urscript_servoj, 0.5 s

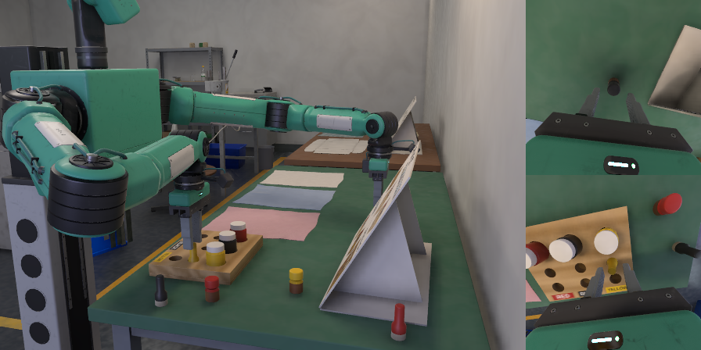R joints 77 42 -89 138 -103 92 -84, 361 -130 876, 1 0 -100, 0 -100 0, 36. L joints 80 36 -80 68 81 -90 31, 732 296 878, 0 0 -100, -1 -100 0, 51. Torso joints 586. Base. Camera 803 -1066 1250, -28 94 -22, 96 28 -2
servoj([1.3501, 0.7247, -1.5578, 2.4078, -1.7908, 1.6069, -1.4619]) # right
rq_move(172) # right
servoj([1.3950, 0.6297, -1.4030, 1.1844, 1.4141, -1.5742, 0.5331]) # left
rq_move(138) # left
set_torso([0.586])
set_base([0.000, 0.000, 0.0000])

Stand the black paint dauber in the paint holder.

servoj([1.3776, 0.9561, -1.5056, 2.4719, -1.7244, 1.5975, -1.6300]) # right
rq_move(163) # right
rq_move(114) # left
set_base([0.000, 0.000, -0.0001])
